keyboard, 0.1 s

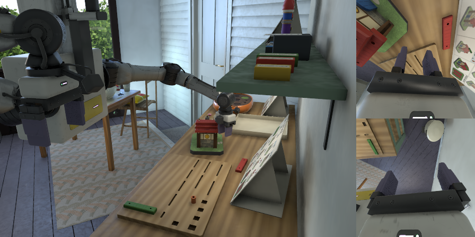R -229 189 488, 0 100 0, -27 0 -96, 94. L 225 545 1304, 0 100 0, 56 0 -83, 38. Base. Camera 690, -1 34 94, 100 2 0

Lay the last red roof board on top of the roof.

L> d10 f11 s13 q4
